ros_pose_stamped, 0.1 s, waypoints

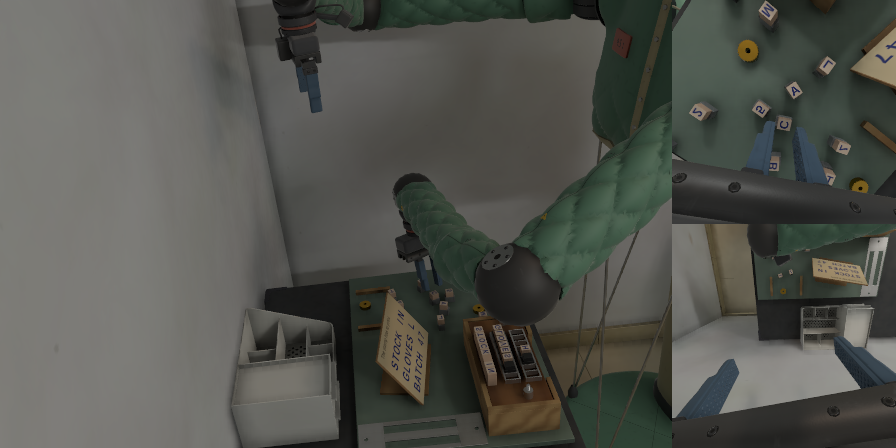R 746 -132 528, 0 0 -100, 0 100 0, 110. L 551 -87 67, -5 21 -98, 98 22 0, 22. Camera 904 1076 961, -12 -85 -51, -97 21 -13
right_pose: {position: {x: 0.7456, y: -0.1316, z: 0.5278}, orientation: {x: 0.000, y: -1.000, z: 0.000, w: 0.001}}
right_gripper: {position: 0.1100}
left_pose: {position: {x: 0.5506, y: -0.0872, z: 0.0675}, orientation: {x: -0.622, y: -0.775, z: -0.068, w: 0.088}}
left_gripper: {position: 0.0221}

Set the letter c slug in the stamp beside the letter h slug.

right_pose: {position: {x: 0.7457, y: -0.1325, z: 0.5277}, orientation: {x: 0.001, y: -1.000, z: 0.001, w: 0.001}}
left_pose: {position: {x: 0.5502, y: -0.0889, z: 0.0515}, orientation: {x: -0.625, y: -0.773, z: -0.070, w: 0.085}}
left_gripper: {position: 0.0211}
